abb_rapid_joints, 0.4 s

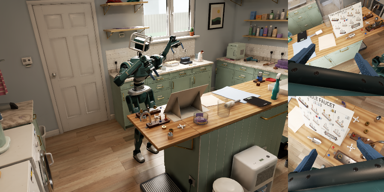R joints 82 51 -46 119 -101 97 33, 466 -184 1249, 54 25 -80, 47 -88 4, 110. L joints 99 124 -38 113 138 -93 140, 205 432 1379, 73 -37 -57, -63 -69 -36, 110. Torso joints 480. Base. Camera 1794 -1426 1811, -72 58 -38, 65 76 -6
T_ROB_R: MoveAbsJ [81.8,50.6,-46.1,119.2,-100.6,97.4,33.1], vmax, fine, tool0;
T_ROB_R: g_MoveTo 110.0;
T_ROB_L: MoveAbsJ [98.8,123.5,-38.1,112.9,137.7,-92.8,139.6], vmax, fine, tool0;
T_ROB_L: g_MoveTo 110.0;
Set_torso [480.0];
Set_base [0.0,0.0,0.0];

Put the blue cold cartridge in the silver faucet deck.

T_ROB_R: MoveAbsJ [76.5,54.0,-50.2,123.2,-108.5,99.3,47.4], vmax, fine, tool0;
Set_base [0.1,0.0,0.0];
